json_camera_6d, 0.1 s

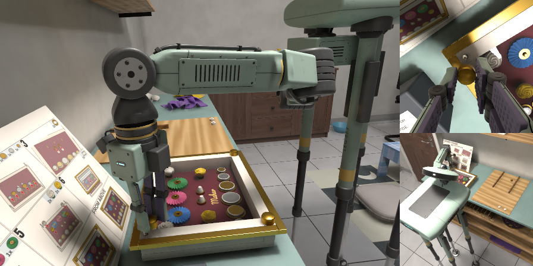R -88 143 447, 6 94 35, 47 -33 82, 23. Base. Camera 383, -5 -94 -35
{"arm": {"position": [-0.088, 0.143, 0.447], "rotation": [-0.883, -0.116, 0.454, 0.465, -0.334, 0.820], "gripper": 0.023}, "base": [0.000, 0.000, 0.000]}

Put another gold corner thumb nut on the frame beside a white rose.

{"arm": {"position": [-0.090, 0.144, 0.448], "rotation": [-0.884, -0.116, 0.454, 0.465, -0.334, 0.820], "gripper": 0.000}, "base": [0.000, 0.000, 0.000]}
